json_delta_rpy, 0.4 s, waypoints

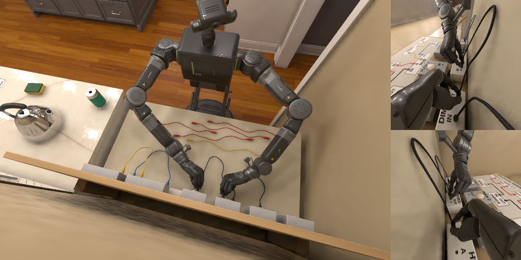R 665 90 45, 77 27 -59, 1 91 42, 1, tips 13 35 124, 16 58 126, 6 44 69, -10 41 61, -21 40 55. L 665 223 45, 79 -24 -56, -3 90 -43, 0, tips 13 -36 125, 15 -59 126, 6 -44 69, -10 -41 61, -22 -41 55. Base. Camera 783 148 1013, -39 -13 -91, -24 97 -4

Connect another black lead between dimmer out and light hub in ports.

{"right": {"position": {"x": 0.1, "y": -1.1, "z": -0.8}, "rotation": {"roll": 0.1, "pitch": 0.0, "yaw": 0.0}, "grip": 0.00, "thumb": {"thumb_x": 1.0, "thumb_y": 6.7, "thumb_z": -1.8}, "index": {"index_x": 0.8, "index_y": -6.3, "index_z": -1.9}, "middle": {"middle_x": -0.1, "middle_y": -0.1, "middle_z": 0.3}, "ring": {"ring_x": -0.1, "ring_y": 0.2, "ring_z": -0.1}, "little": {"little_x": 0.3, "little_y": 0.0, "little_z": -0.2}}, "left": {"position": {"x": 0.7, "y": -2.7, "z": 0.4}, "thumb": {"thumb_x": 0.7, "thumb_y": -6.5, "thumb_z": -1.7}, "index": {"index_x": 0.6, "index_y": 6.6, "index_z": -1.9}, "middle": {"middle_x": -0.1, "middle_y": 0.2, "middle_z": 0.3}, "ring": {"ring_x": -0.2, "ring_y": -0.2, "ring_z": -0.1}, "little": {"little_x": 0.3, "little_y": 0.0, "little_z": -0.1}}}
